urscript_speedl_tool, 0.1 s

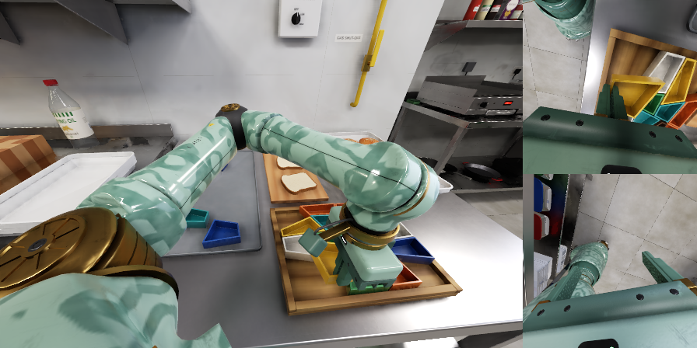R 397 215 -186, 0 100 0, 63 0 -77, 110. L 144 335 172, 0 100 0, -10 0 100, 3. Base. Head 50 34. Camera 1302, 0 56 83, 100 0 0

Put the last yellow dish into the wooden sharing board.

speedl(in_tool([0.000, 0.000, 0.000, 0.00, 0.00, 0.00]), a=5) # right
rq_move(0) # right
speedl(in_tool([-0.006, -0.006, 0.001, 0.00, 0.00, 0.00]), a=5) # left
rq_move(255) # left
set_base([0.000, 0.000, 0.00])
set_head([0.00, 0.00])
